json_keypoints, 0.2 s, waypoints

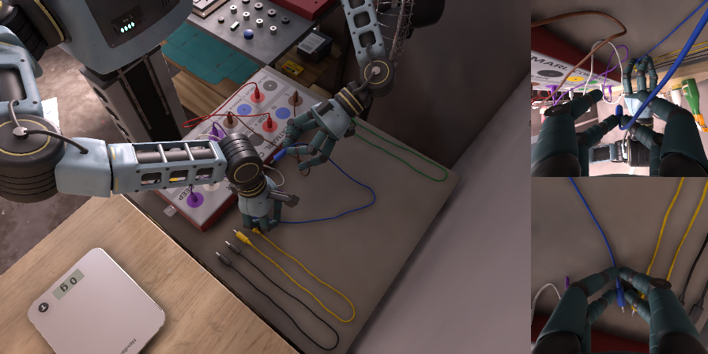R 528 -107 19, 20 6 -98, 32 -95 1, 0, tips 19 -8 131, 19 6 131, -19 15 131, -19 -12 131. L 503 11 120, -30 -81 -50, 89 -42 15, 44, tips 19 30 131, 19 -30 131, -19 -8 126, -19 9 126. Base. Camera 745 -327 751, -34 35 -87, 77 64 -4
{"right": {"points": [504.8, -114.2, 136.8, 525.2, -97.8, 19.3, 531.5, -116.7, 19.4], "thumb": [18.6, -7.7, 131.0], "index": [18.6, 6.2, 131.5], "middle": [-18.6, 14.6, 131.3], "ring": [-18.6, -12.2, 131.0]}, "left": {"points": [539.0, 108.3, 179.8, 532.0, -2.9, 124.8, 474.7, 24.1, 115.0], "thumb": [18.7, 30.3, 130.8], "index": [18.6, -30.0, 131.2], "middle": [-18.6, -8.2, 125.5], "ring": [-18.6, 8.6, 125.8]}, "base": [0.0, 0.0, 0.000]}

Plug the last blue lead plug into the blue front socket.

{"right": {"points": [504.2, -114.5, 132.0, 524.6, -97.4, 14.5, 530.9, -116.4, 14.5], "thumb": [18.6, -2.7, 131.1], "index": [18.6, 0.8, 131.0], "middle": [-18.6, 13.7, 130.7], "ring": [-18.6, -11.7, 130.7]}, "left": {"points": [536.9, 110.7, 187.1, 528.6, 1.5, 128.5, 472.4, 29.9, 118.3], "thumb": [18.7, 30.1, 130.8], "index": [18.6, -29.9, 130.8], "middle": [-18.6, 8.5, 115.6], "ring": [-18.6, -8.2, 116.0]}, "base": [0.0, 0.1, 0.000]}
